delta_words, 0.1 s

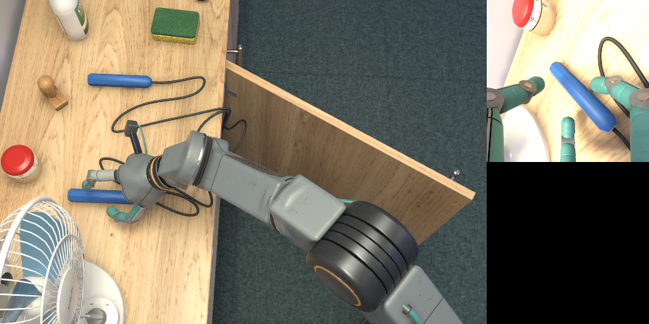R -253 1000 344, -74 67 4, 67 74 -4, 60, tips 0 -38 147, 33 19 147, -32 19 146. Camera 1779, 0 93 37, 100 0 0

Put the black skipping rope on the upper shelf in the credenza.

R left 3 down 14 tipaway 0t500500500i500500500m500500500
